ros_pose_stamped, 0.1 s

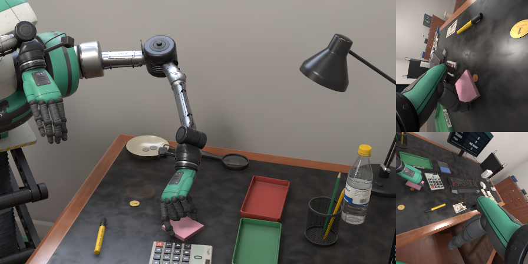R 469 45 274, 0 0 -100, 100 0 0, 96, tips 15 -12 123, 21 106 124, 4 106 125, -13 107 122, -28 104 102. L 647 306 13, 41 12 -91, -30 95 -1, 47, tips 12 -5 124, 15 -90 125, 6 -45 63, -11 -43 56, -22 -42 51. Camera 1802 -448 986, -73 50 -46, 55 84 4
right_pose: {position: {x: 0.4685, y: 0.0452, z: 0.2744}, orientation: {x: -0.707, y: -0.707, z: 0.000, w: 0.000}}
right_gripper: {position: 0.0960}
right_thumb: {thumb_x: 0.0149, thumb_y: -0.0120, thumb_z: 0.1231}
right_index: {index_x: 0.0211, index_y: 0.1056, index_z: 0.1242}
right_middle: {middle_x: 0.0039, middle_y: 0.1063, middle_z: 0.1253}
right_ring: {ring_x: -0.0126, ring_y: 0.1067, ring_z: 0.1216}
right_little: {little_x: -0.0282, little_y: 0.1043, little_z: 0.1022}
left_pose: {position: {x: 0.6475, y: 0.3056, z: 0.0132}, orientation: {x: -0.151, y: 0.964, z: 0.028, w: 0.216}}
left_gripper: {position: 0.0471}
left_thumb: {thumb_x: 0.0121, thumb_y: -0.0051, thumb_z: 0.1241}
left_index: {index_x: 0.0148, index_y: -0.0898, index_z: 0.1252}
left_middle: {middle_x: 0.0061, middle_y: -0.0446, middle_z: 0.0628}
left_ring: {ring_x: -0.0105, ring_y: -0.0428, ring_z: 0.0555}
left_little: {little_x: -0.0222, little_y: -0.0416, little_z: 0.0506}

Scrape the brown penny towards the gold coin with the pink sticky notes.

right_pose: {position: {x: 0.4685, y: 0.0453, z: 0.2743}, orientation: {x: -0.707, y: -0.707, z: 0.000, w: 0.000}}
left_pose: {position: {x: 0.6232, y: 0.2982, z: 0.0097}, orientation: {x: -0.145, y: 0.965, z: 0.028, w: 0.215}}
left_gripper: {position: 0.0321}
left_thumb: {thumb_x: 0.0161, thumb_y: -0.0291, thumb_z: 0.1231}
left_index: {index_x: 0.0170, index_y: -0.0650, index_z: 0.1233}
left_middle: {middle_x: 0.0061, middle_y: -0.0441, middle_z: 0.0634}
left_ring: {ring_x: -0.0108, ring_y: -0.0430, ring_z: 0.0554}
left_little: {little_x: -0.0218, little_y: -0.0415, little_z: 0.0505}
